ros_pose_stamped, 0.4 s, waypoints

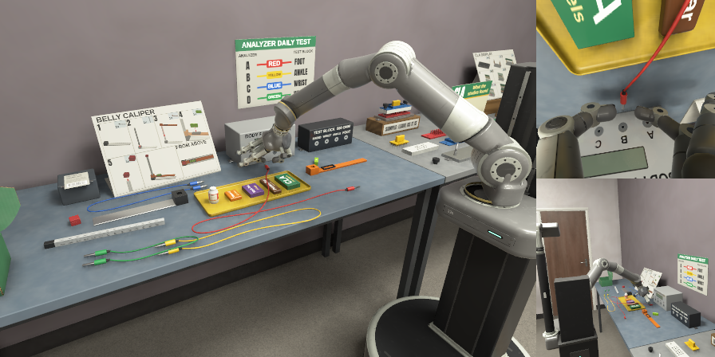R 383 -700 43, 2 -48 -87, 97 -21 14, 27, tips 0 -26 158, 30 125 157, 0 24 160, -30 125 157. Base. Camera 1026 458 604, -44 -79 -43, -87 49 -1
pose: {position: {x: 0.3832, y: -0.7001, z: 0.0430}, orientation: {x: 0.765, y: 0.593, z: -0.144, w: 0.205}}
gripper: {position: 0.0265}
thumb: {thumb_x: 0.0000, thumb_y: -0.0260, thumb_z: 0.1577}
index: {index_x: 0.0303, index_y: 0.1249, index_z: 0.1568}
middle: {middle_x: 0.0000, middle_y: 0.0238, middle_z: 0.1603}
ring: {ring_x: -0.0303, ring_y: 0.1252, ring_z: 0.1566}
base: {forward: 0.0000, left: 0.0000, turn_left: 0.000}

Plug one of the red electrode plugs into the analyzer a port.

pose: {position: {x: 0.3831, y: -0.7126, z: 0.0100}, orientation: {x: 0.768, y: 0.591, z: -0.145, w: 0.200}}
gripper: {position: 0.0260}
thumb: {thumb_x: 0.0000, thumb_y: -0.0263, thumb_z: 0.1574}
index: {index_x: 0.0303, index_y: 0.1242, index_z: 0.1572}
middle: {middle_x: 0.0000, middle_y: 0.0243, middle_z: 0.1604}
ring: {ring_x: -0.0303, ring_y: 0.1245, ring_z: 0.1569}
